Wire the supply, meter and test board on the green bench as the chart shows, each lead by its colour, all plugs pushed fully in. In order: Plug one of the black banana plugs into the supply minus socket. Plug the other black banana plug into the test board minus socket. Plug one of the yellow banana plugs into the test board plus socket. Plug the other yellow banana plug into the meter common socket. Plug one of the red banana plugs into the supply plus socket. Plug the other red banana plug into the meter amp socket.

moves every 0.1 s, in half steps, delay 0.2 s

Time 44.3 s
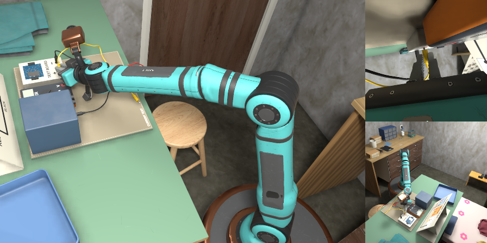C551 R422734484428542555440501420010

R501512502501500502500
R499514503
R499514503501500502500
hold
R500508500504500502500
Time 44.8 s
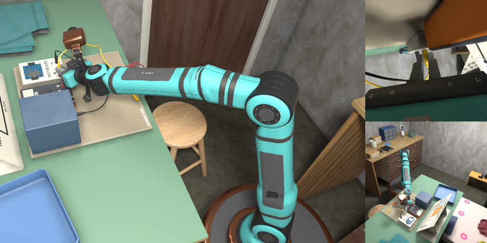C551 R422735484427540556440501420010

hold
R500510500
hold
R502498499500500500500
hold
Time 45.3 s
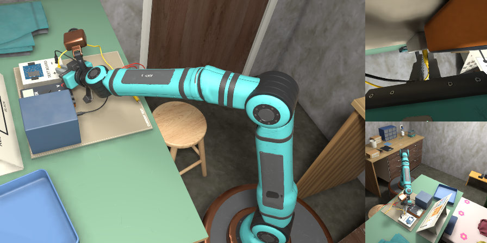C551 R422735484427538556440501420010

hold
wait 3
R502494499
R502492499
hold
hold
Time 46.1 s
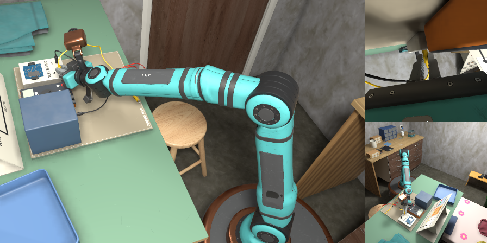C551 R422735484427538556440501420010

hold
R502496499500500500500
hold
hold
hold
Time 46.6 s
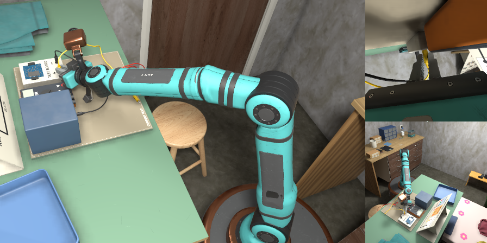C551 R422735484427539556440501420010

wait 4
R502496499500500500512
hold
hold
R504496495
R509490492501500502500
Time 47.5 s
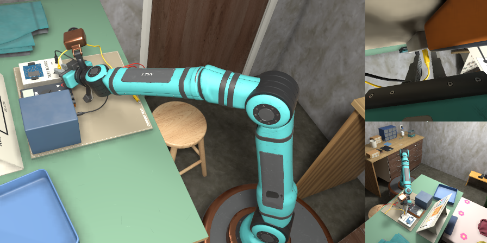C551 R422734484427539556440501420022

R519484485500500500500
R530480480498500497500
R535478477494500494500
R536480478492500491500
R534482479488500489500
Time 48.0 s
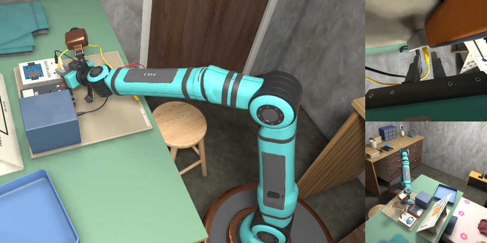C551 R425732482427540556440501420022

R532484483486500486500
R530486484484500484500
R530486484481500482500
R533484485479502480500
R542484484472502473500
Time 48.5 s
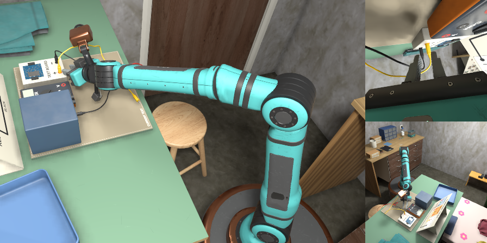C551 R432730478431551552439499420022

R554482483464502464500
R567480482454502456500
R591478478443506447500
R616478473433510439500
R640480472431514436500
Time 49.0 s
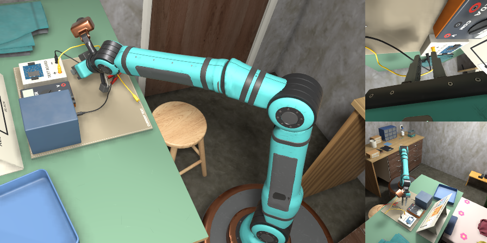C551 R442727476447576538437495422022

R651488471433516436500
R657500472438516436500
R656510475438516433500
R643526477440516432500
R626538480443514432500
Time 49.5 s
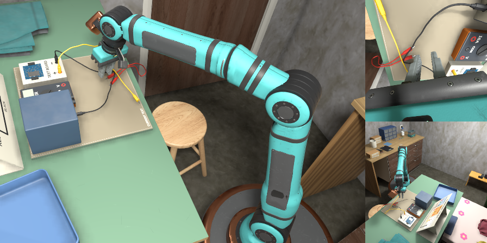C551 R471725470489599498427490433022

R589546486456510445500
R554542491471506464500
R526528495488502482500
hold
hold
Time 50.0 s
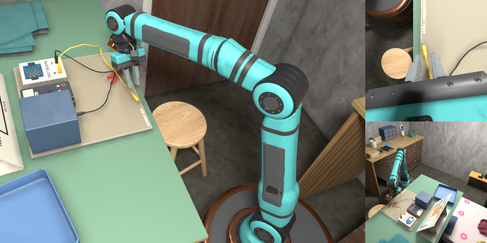C551 R491733467524591465419498441022

R502500499501500497500
hold
hold
R505518497
R506538494
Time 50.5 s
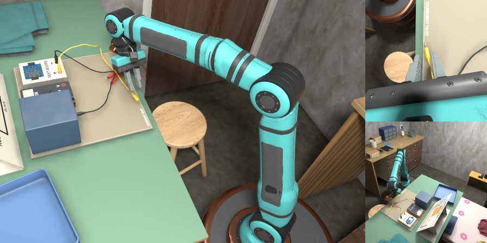C551 R491734467526590465419500441022

R506552491500502500500
R506550491
R506536494
R506524494
R502512496
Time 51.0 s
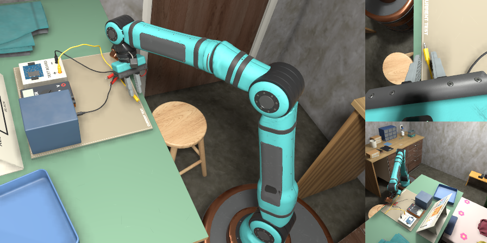C551 R492742466526590464419500441022

R502506496
hold
hold
hold
R502498499502500499478
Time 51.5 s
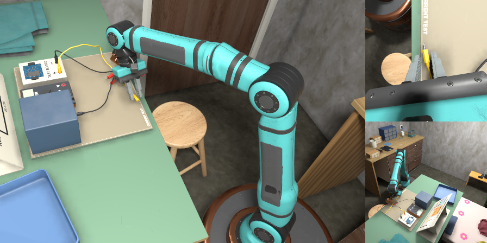C551 R493745466526590464419500441022

hold
hold
hold
hold
hold
R499492498
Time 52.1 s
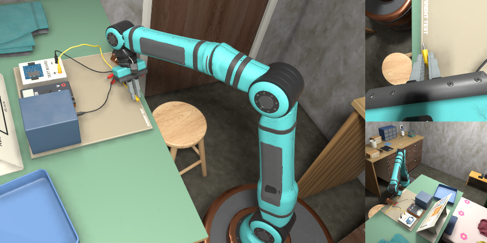C551 R493745466526590465419501441010

R499484498499500503500
R494468502499498506500
R487452502499494513500
R457436500500484536500
R427430496502474564500
R401438489506464588500
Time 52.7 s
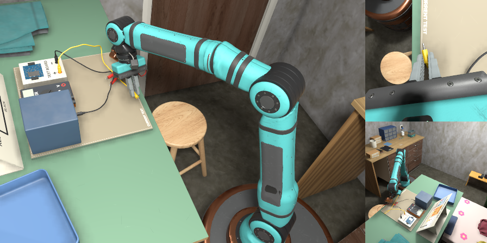C551 R490739466521591465421495439010

R389452485512460598500
R381464483520460602500
R375468482529460601500
R372468482538462600500
R372466482546466597500
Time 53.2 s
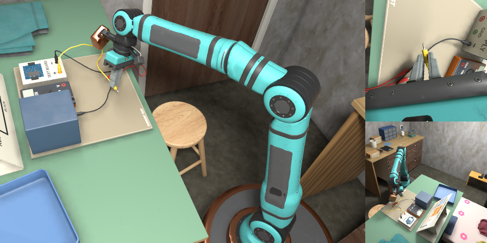C551 R467729464469591472458460418010

R378468483550472589500
R386470485551478584500
R399480486552482574500
R412492487549488566500
R434510491541494550500
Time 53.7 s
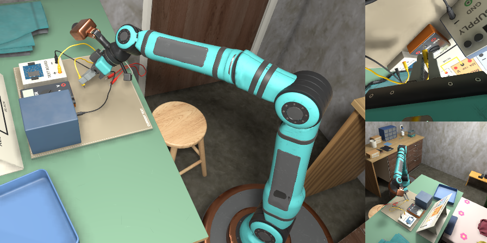C551 R442723460424563487500479402010

R455526494529498533500
R474532498518500519500
R489526498
hold
hold
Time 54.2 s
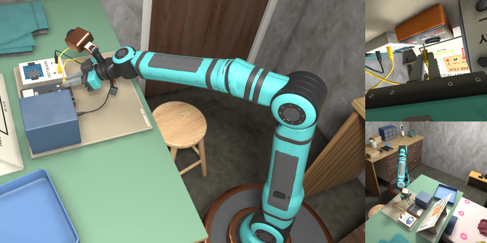C551 R432728459410544495505500400010

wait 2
R502498496
R501498494
R501500494
R499504496
R501510497
R502512499
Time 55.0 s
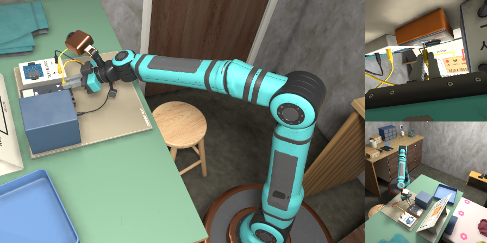C551 R432729459410544495505500400010

R502512499
R503512498
R502514496
R502516496
R502514496
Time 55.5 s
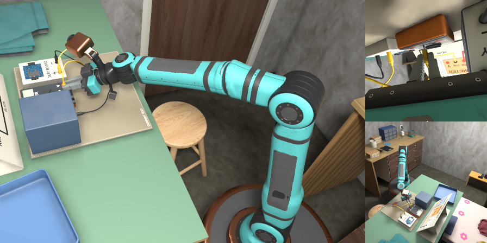C551 R432731459410543495505500400010

R503518498
R502520499
R501524497
R501520497
hold
